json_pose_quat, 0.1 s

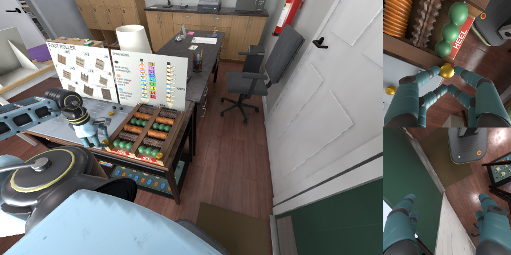R 316 -301 263, 0 0 -100, 16 99 0, 112, tips 19 -66 131, 19 66 131, -19 66 131, -19 -66 131. L 185 551 73, 0 0 -100, -74 -68 0, 23, tips 19 19 131, 19 -20 131, -19 -6 127, -19 7 127. Base. Head 33 49. Camera 117 43 550, 55 36 -75, 55 -84 0
{"right": {"position": [0.316, -0.301, 0.263], "rotation": [0.000, 0.080, 0.997, 0.001], "gripper": 0.112, "thumb": [0.019, -0.066, 0.131], "index": [0.019, 0.066, 0.131], "middle": [-0.019, 0.066, 0.131], "ring": [-0.019, -0.066, 0.131]}, "left": {"position": [0.185, 0.551, 0.073], "rotation": [0.002, 0.916, -0.402, -0.001], "gripper": 0.023, "thumb": [0.019, 0.019, 0.131], "index": [0.019, -0.020, 0.131], "middle": [-0.019, -0.006, 0.127], "ring": [-0.019, 0.007, 0.127]}, "base": [0.000, 0.000, 0.000], "head": [0.579, 0.850]}

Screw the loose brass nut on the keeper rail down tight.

{"left": {"position": [0.183, 0.552, 0.073], "rotation": [0.003, 0.917, -0.399, -0.002], "gripper": 0.030, "thumb": [0.019, 0.024, 0.131], "index": [0.019, -0.024, 0.131], "middle": [-0.019, -0.013, 0.128], "ring": [-0.019, 0.014, 0.128]}}
